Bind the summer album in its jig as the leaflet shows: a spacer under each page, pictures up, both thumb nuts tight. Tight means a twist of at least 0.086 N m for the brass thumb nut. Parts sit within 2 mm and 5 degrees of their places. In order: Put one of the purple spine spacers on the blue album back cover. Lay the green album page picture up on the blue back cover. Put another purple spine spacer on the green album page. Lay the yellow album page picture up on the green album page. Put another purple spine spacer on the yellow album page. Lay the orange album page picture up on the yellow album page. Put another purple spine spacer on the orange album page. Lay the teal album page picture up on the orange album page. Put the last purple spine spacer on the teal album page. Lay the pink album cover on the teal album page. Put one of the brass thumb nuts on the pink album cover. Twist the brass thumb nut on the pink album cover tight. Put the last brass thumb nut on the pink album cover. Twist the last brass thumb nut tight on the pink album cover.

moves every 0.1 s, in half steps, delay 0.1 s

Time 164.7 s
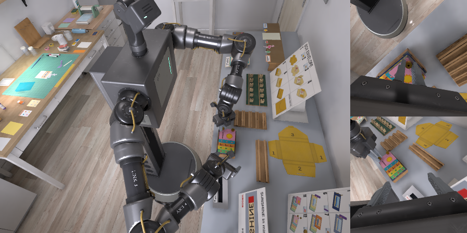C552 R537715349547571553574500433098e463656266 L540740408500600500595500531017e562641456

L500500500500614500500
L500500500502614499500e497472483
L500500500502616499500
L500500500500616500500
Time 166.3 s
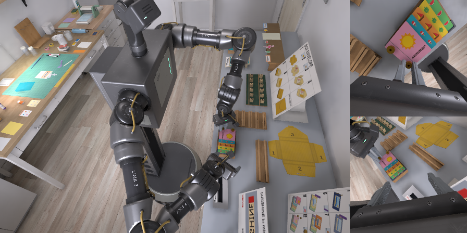C552 R537715349547571553574501433098e463657266 L540740408500600500403500478017e561630450

L500500500500616500500
L500500500500616500500e501502502
L500500500500614500500
L500500500500616500500e501502502
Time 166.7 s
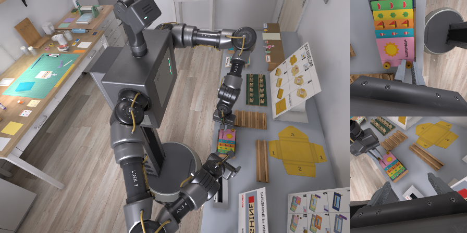C552 R537715349547571553574500433098e463657266 L540740408500600500417500556017e561630450

L500500500500614500500e500502500
L500500500500616500500
L500500500500610500514
L500500500500576500508
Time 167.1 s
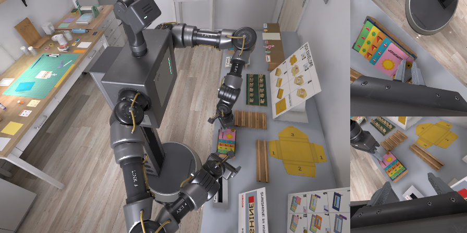C552 R537715349547571553574500433098e463657266 L540740408500600500483500599017e561630450

L500500500500538500500
L500500500500514500500
hold
hold
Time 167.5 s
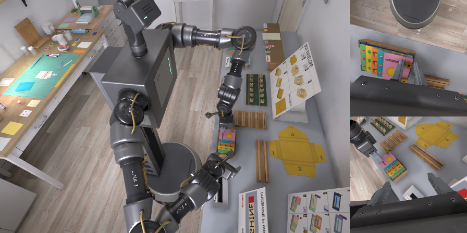C552 R537715349547571553574500433098e463657266 L540740408500600500519500598025e560628448

hold
hold
L498500501502454499500
L498500501500408500500
L501500502500384500500
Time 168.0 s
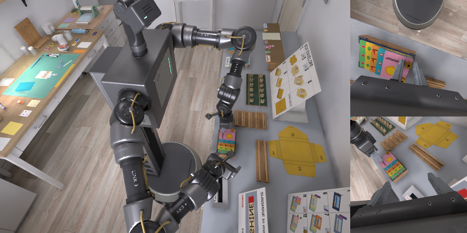C552 R537715348547571553574500433098e463656266 L539740408500600500500500600025e560628448

L501500502500384500500
L501500502500382500500
L498500501500380500500
L500500500500382500500e503522512
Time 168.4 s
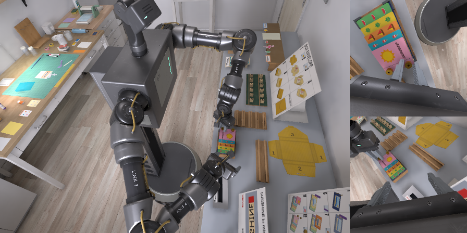C552 R537715349547571553574500433098e463656266 L540740408500600500427500568025e562634452

L499500498499382498500
L500498500499384498500
L498500501500382500500
L500500500500384500500
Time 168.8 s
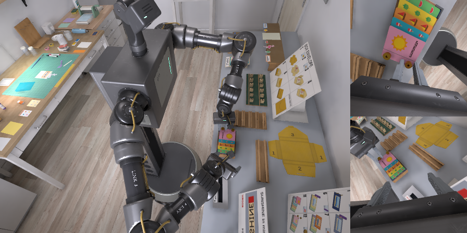C552 R537715349547571553574500433098e463656266 L539740408500600500400500492025e562639455

L500500500500382500500e501518509
L500500500500384500500
L498500501500382500500
L498500501500382500500e499502498
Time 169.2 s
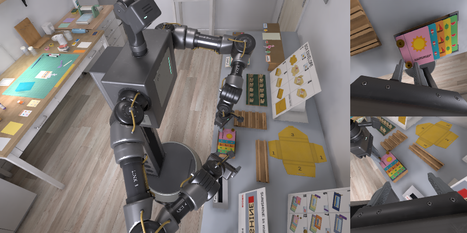C552 R537715349547571553574500433098e463656266 L540740408500600500438500422025e562643457

L500500500500382500500
L500500500502384499500e500502500
L498500501500382500500e499496494
L500498500499382498500
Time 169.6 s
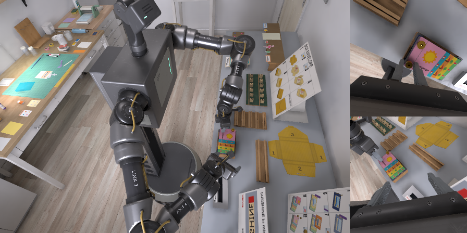C552 R537715349547571553574500433098e463656266 L539740408500600501516501401025e562645458

L500498500500382500500e500506504
L500500500500382500500e500500500
L501500502500382500500e500494496
L500500500500384500500e500500500
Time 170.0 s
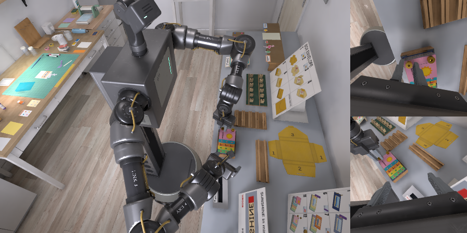C552 R537715349547571553574500433098e463656266 L540740408500600500583500445025e562644458

L500500500500382500500e500494496
L500500500500382500500
L498500501500382500500
L498500501500382500500e500516507
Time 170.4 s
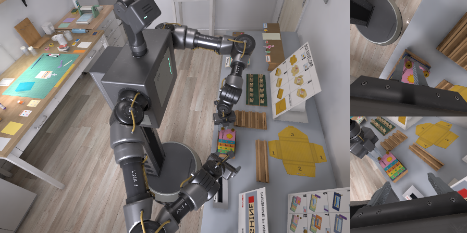C552 R537715348547571553574500433098e463656266 L539740408500600501597500523025e562644457

L501500502500390500486e501492497
L500500500500434500500
L500500500500486500500
L500500500500548500500
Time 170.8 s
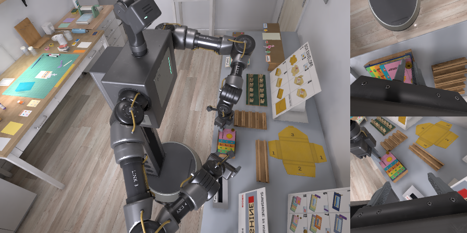C552 R537715349547571553574500433098e463657266 L539740408500600501567500574017e562644457

L500500500500590500500e500480493
L500500500500612500493
L500500500500616500500
L500500500500616500500e499474487
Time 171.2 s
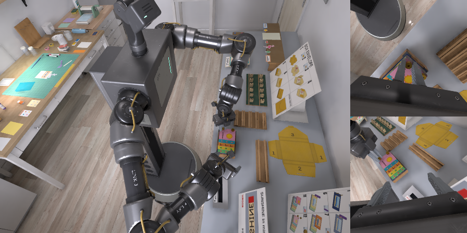C552 R537715349547571553574500433098e463656266 L540740409500600500597500523017e562642456

L500500500500616500500
L500500500500616500500
L498500501500616500500e496474482
L497500499500616500500
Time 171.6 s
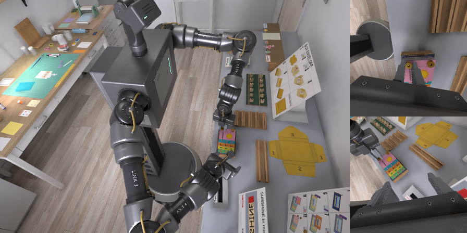C552 R537715349547571553574500433098e463656266 L540740409500600500583500445017e562637454

L498500501502614499500
L500500500502616499500
L498500501501616502500
L498500501501614502500e499492494
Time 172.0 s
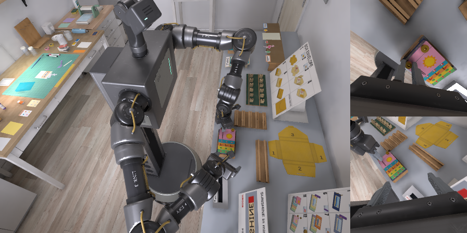C552 R537715348547571553574500433098e463657266 L540740408500600500517500401017e561632451

L498500501500614500500
Re500496500 L498500501500616500500e499494494
L498500501500616500500e501502502
L499500503500616500500
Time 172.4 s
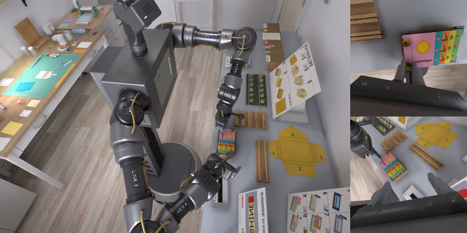C552 R537715349547571553574500433098e463656266 L540740408500600500441500419017e561630449

L499500503501616502500e502506503
L499500503503616501500
Re500500500 L498500501500614500500e499500498
L500500500500616500500e501504502
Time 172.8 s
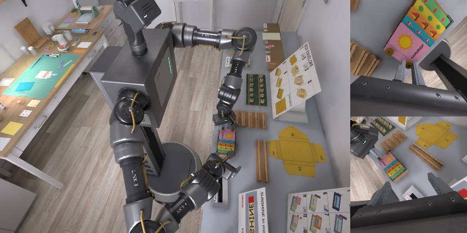C552 R537715349547571553574500433098e463656266 L539740408500600501401500487017e561630449

L500500500500614500500
L501500502500616500500e502504503
L501500502500616500500
L501500502500616500500e500498500
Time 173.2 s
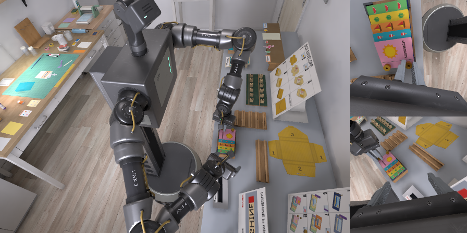C552 R537715348547571553574500433098e463656266 L539740408500600500422500562017e561630449

L501500502500616500500e500502500
L501500502500614500500
L500500500500608500515
L500500500502576499508
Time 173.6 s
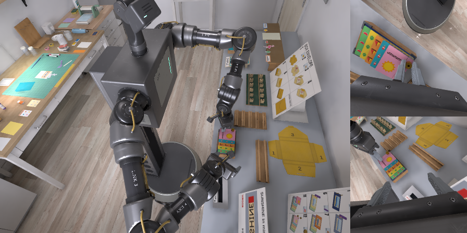C552 R537715349547571553574500433098e463656266 L539740408500600500491500600017e561630450

L500500500502540499500
L500500500500514500500
hold
hold
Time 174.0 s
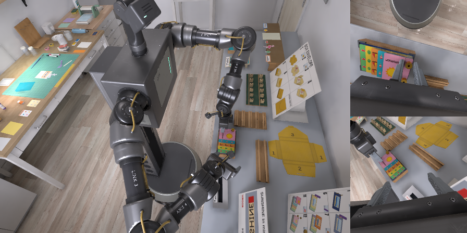C552 R537715348547571553574500433098e463656266 L539740408500600500518500598025e560628448

hold
hold
hold
hold
